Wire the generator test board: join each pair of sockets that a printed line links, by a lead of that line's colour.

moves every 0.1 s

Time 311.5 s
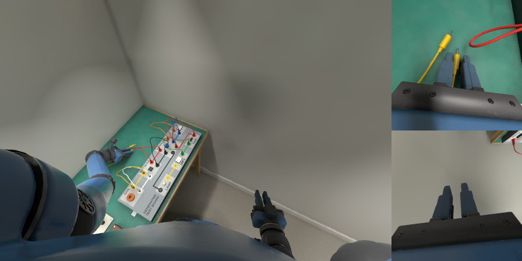C555 R564663293513549586401500515018e545614166 L396728372542573554580500439018e417641291

hold
hold
hold
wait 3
L499491498499500501500
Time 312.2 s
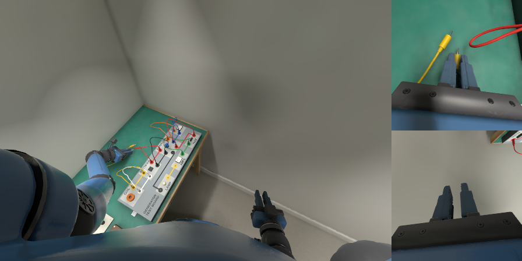C555 R564663293513549586401500515018e545614166 L396728372542573554580500439011e417641291

L497480496498501502500
L494466495497505505500
L490457492495508508500
L489458491494510512500
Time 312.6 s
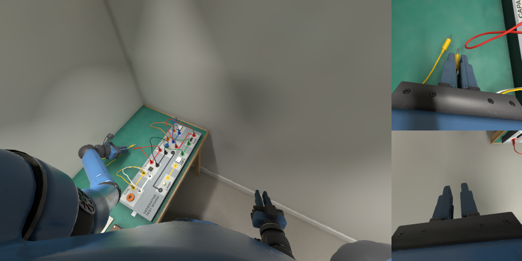C555 R564663293513549586401500515018e545614166 L393714369539579548575503434011e423645285

L489464491495511514500
L489469492495511514500
L490474493495511514500
L491477494495511515500
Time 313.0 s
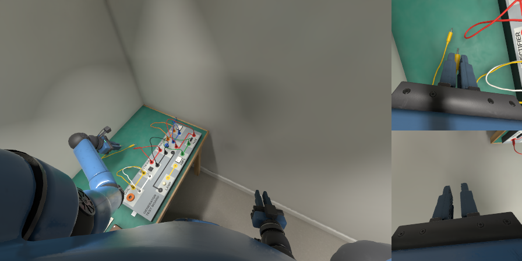C555 R564663293513549586401500515018e545614166 L388700365527589536562512422011e425646284

L491478493496510516500
L491478492496510516500
L491478492496510516500
L490478493496510515500
